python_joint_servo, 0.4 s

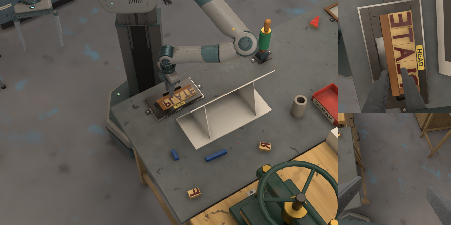R joints -9 129 34 135 -75 56 -124, 489 -277 1400, 52 9 -85, 17 -98 0, 128. L joints 66 43 -105 134 -126 81 38, 367 179 925, 1 0 -100, 86 52 1, 25. Torso joints 883. Base. Camera 1621 287 2682, -54 -5 -84, -2 100 -5
right.servo_j([-0.149, 2.253, 0.593, 2.359, -1.304, 0.977, -2.160])
right.gripper.move(0.128)
left.servo_j([1.154, 0.757, -1.836, 2.347, -2.193, 1.411, 0.656])
left.gripper.move(0.025)
torso.move(0.883)
base.move(0.000, 0.000, 0.000)

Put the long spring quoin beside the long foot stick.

left.servo_j([1.371, 0.817, -1.711, 2.321, -1.870, 1.456, 0.496])
left.gripper.move(0.042)
